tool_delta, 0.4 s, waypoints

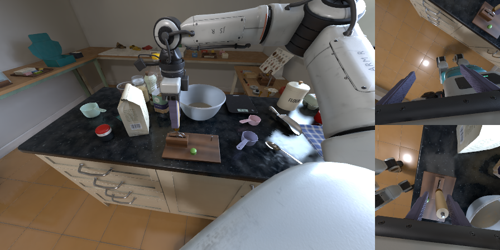R -42 295 360, 0 100 0, 5 0 100, 52. L -243 38 -23, 0 100 0, 85 0 53, 128. Base. Head -32 42. Camera 1350, 0 67 74, 100 0 0

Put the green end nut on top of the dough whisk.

R452484505500500500500 L500499500 B500500500 E501500
